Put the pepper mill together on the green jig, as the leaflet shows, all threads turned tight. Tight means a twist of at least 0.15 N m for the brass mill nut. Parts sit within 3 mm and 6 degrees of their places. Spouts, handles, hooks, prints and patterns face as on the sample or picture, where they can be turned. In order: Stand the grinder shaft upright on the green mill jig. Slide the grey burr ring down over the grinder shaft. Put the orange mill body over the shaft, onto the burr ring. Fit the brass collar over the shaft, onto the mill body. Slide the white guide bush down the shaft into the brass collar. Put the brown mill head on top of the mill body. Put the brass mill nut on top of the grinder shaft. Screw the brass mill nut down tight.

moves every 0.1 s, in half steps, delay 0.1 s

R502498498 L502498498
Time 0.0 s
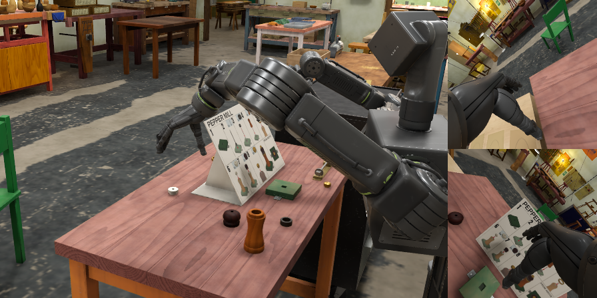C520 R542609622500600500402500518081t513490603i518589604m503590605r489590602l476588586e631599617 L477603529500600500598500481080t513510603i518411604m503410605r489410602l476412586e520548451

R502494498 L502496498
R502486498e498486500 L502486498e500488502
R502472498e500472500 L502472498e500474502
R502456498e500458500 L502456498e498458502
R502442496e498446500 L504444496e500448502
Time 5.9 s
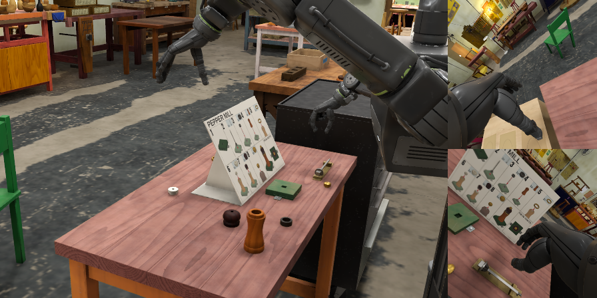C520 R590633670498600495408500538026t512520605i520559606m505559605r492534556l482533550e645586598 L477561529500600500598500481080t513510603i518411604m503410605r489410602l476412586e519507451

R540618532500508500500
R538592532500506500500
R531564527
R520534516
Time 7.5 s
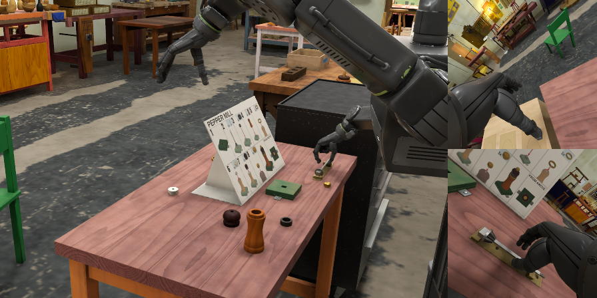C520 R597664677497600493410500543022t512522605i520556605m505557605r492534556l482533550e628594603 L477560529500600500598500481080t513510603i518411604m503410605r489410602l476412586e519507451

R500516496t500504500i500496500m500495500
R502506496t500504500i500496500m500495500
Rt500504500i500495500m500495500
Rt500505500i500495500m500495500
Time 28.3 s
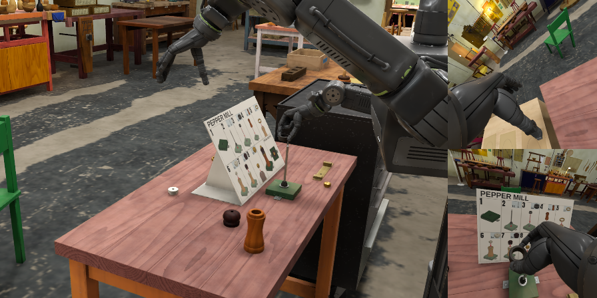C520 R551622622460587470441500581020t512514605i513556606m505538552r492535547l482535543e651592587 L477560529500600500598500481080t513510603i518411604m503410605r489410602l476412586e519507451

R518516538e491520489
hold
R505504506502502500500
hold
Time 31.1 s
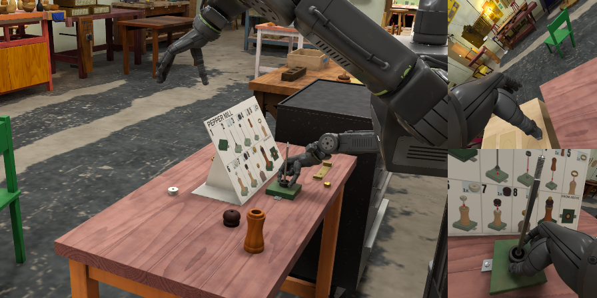C520 R555664629459587472444500583027t513510604i514562606m505538553r491535548l482535543e644605580 L477560529500600500598500481080t513510603i518411604m503410605r489410602l476412586e519506451

Rt500502500m500500505r500499505l500499503
Rm500500505r500499504
Rr500499504l500500503
Rm500499503r500500502
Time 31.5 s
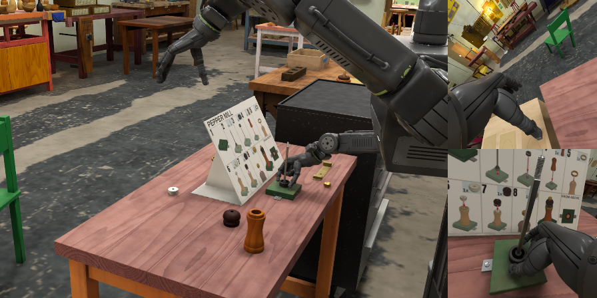C520 R555664629459587472444500583030t513510604i513567606m505537560r491534553l481533547e644605580 L477560529500600500598500481080t513510603i518411604m503410605r489410602l476412586e519506451

Rt500501500r500500502
Rm500500501l501500501
hold
Rl501500501
R504494502t500497500i500504500
R511486505
R526468515
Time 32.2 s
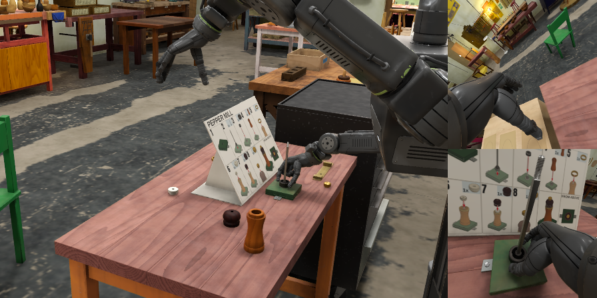C520 R555664629459587472444500583030t513510604i513569606m505537562r491534556l482533550e644604580 L477560529500600500598500481080t513510603i518411604m503410605r489410602l476412586e519506451

R543448526
R556432516498496500500t500494500i500505500
R563426487496488500500t500492500i500507500
R556434446494478503500e562452477
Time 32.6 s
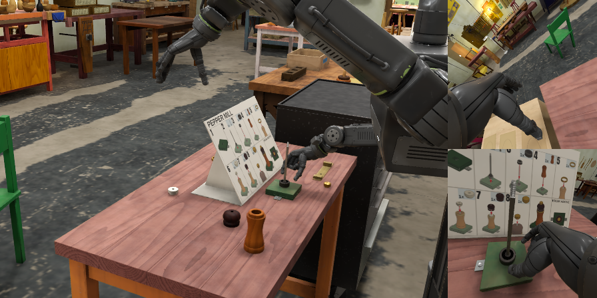C520 R561656632459587471443500582037t513506605i513574606m505537562r491534556l482533550e651597581 L477561529500600500598500481080t513510603i518411604m503410605r489410602l476412586e519506451

R544448407492470503500e550486442
R527462380492466505500e538506425
R514468366490462505500e526518421
R499472359490460505500e517518430
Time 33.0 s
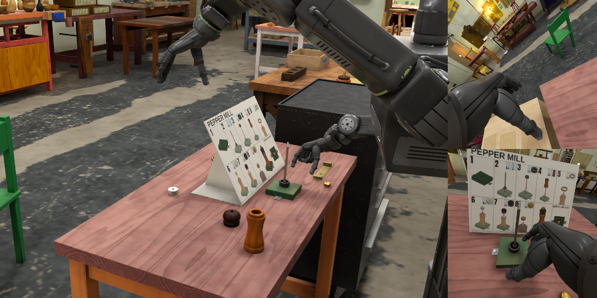C520 R568649621462585464433502574044t513500604i513578606m505537562r491534556l482533550e657595575 L477560529500600500598500481080t513510603i518411604m503410605r489410602l476412586e519507451

R485472361488460505500e511512449
R469472363490460505500
R455472366488462505500
R447470367488462505500
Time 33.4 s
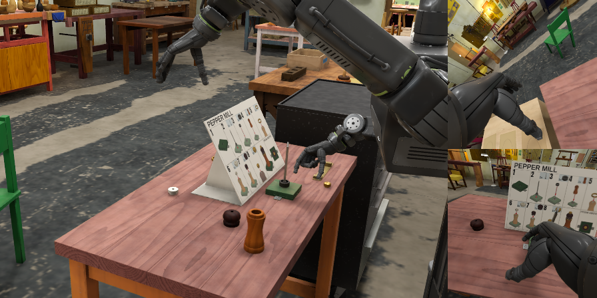C520 R566644596470582451417504556044t513500604i513578606m505537562r491534556l482533550e660597565 L477560529500600500598500481080t513510603i518411604m503410605r489410602l476412586e519507451

R440470370490462505500
R434470372490460505500
R424470377490460505500
R413470387488460505500
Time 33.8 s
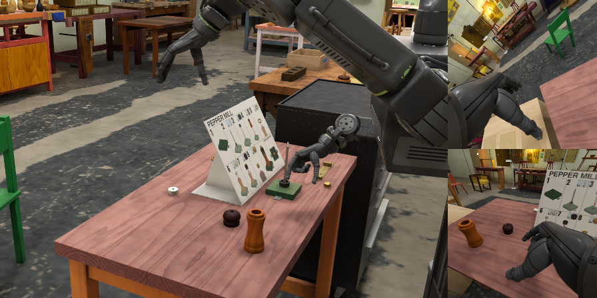C520 R558640578478579443408504540044t513500604i513578606m505537562r491534556l482533550e657599567 L477561529500600500598500481080t513510603i518411604m503410605r489410602l476412586e519507451

R400470396488462505500e405548571
R391472405490462505500
R384476414490462505500
R389488419490462505500
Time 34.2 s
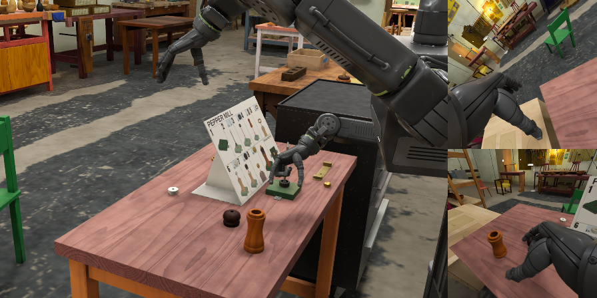C520 R541635560491575434401503517044t513500604i513578606m505537562r491534556l482533550e639608579 L477560529500600500598500481080t513510603i518411604m503410605r489410602l476412586e519507451

R401508422492464505500
R424522430494468505500
R450528445494476505500
R472522463496484504500
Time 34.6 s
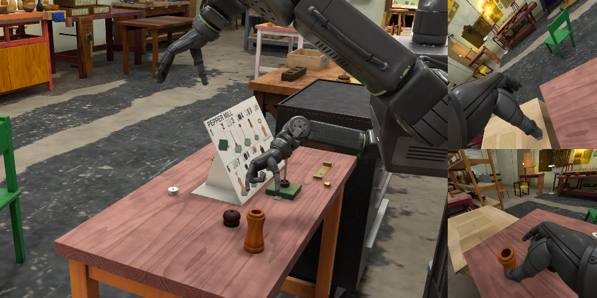C520 R527636549502572430400502499044t513500604i513578606m505537562r491534556l482533550e624614583 L477561529500600500598500481080t513510603i518411604m503410605r489410602l476412586e519506451

R488514479498492502500
hold
hold
hold
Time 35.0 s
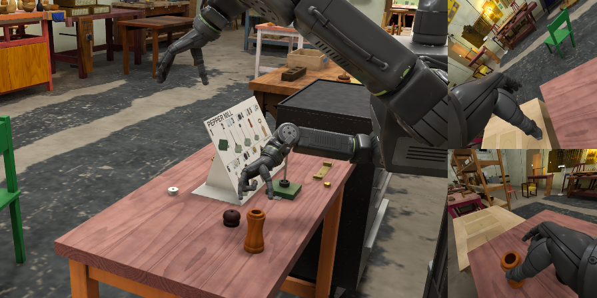C520 R524639545506570429400500492044t513500604i513578606m505537562r491534556l482533550e618615583 L477560529500600500598500481080t513510603i518411604m503410605r489410602l476412586e520506451

hold
Ri500501500m500500501
Rt500497500i502504500m499501510
Rt500494500i504508500m499512529
Rt500491499i506509499m499531539
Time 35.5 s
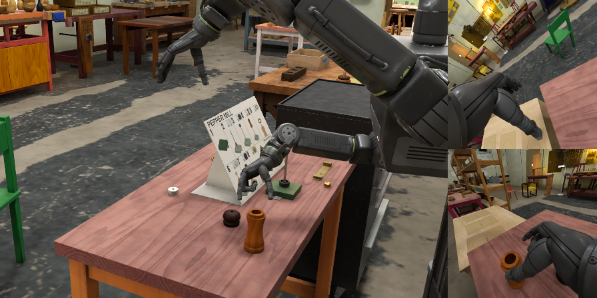C520 R523639545506570429400500492047t513499604i514581606m505537568r491534556l482533550e618616583 L477560529500600500598500481080t513510603i518411604m503410605r489410602l476412586e519506451

Rt500492499i505507499m501548532
Rm501541515
Rm501526502
hold
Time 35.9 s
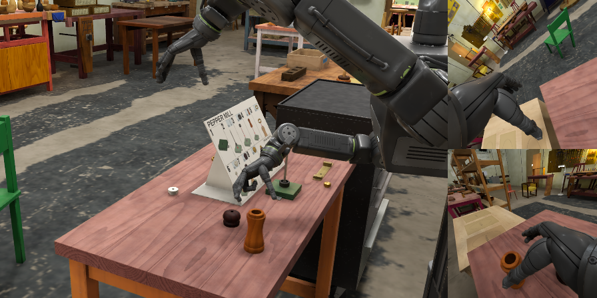C520 R523639545506570429400500492081t513490603i519588605m505583606r491534556l482533550e618616583 L477560529500600500598500481080t513510603i518411604m503410605r489410602l476412586e519506451

hold
R501510494t500504502i501495501m500496500
R503524490
R504544481t500505501i500496500m500495500
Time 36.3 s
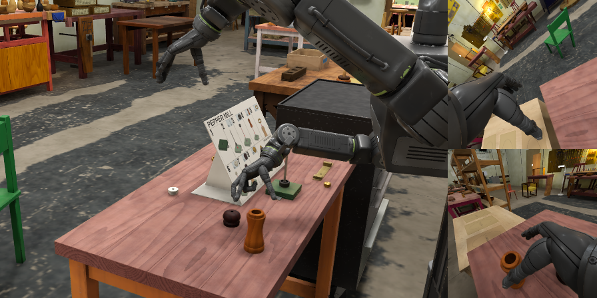C520 R523640545506570429400500492081t513491604i520584606m505587605r491534556l482533550e618616582 L477560529500600500598500481080t513510603i518411604m503410605r489410602l476412586e519506451

R505558475t500504501i500501499m500495500
R503566474i500503498m500495500
R503564474m500495500
R504554479t500501500i500508498m500495500
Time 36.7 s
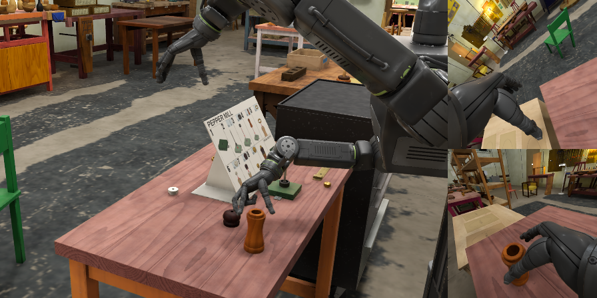C520 R524649541506570429400500492072t513496605i519579607m505581605r491534556l482533550e619617579 L477560529500600500598500481080t513510603i518411604m503410605r489410602l476412586e519506451

R504540483t500502500m500495500
R503524490t500502499m500495500
Rt500503499m500495500
Rt500503500m500495500
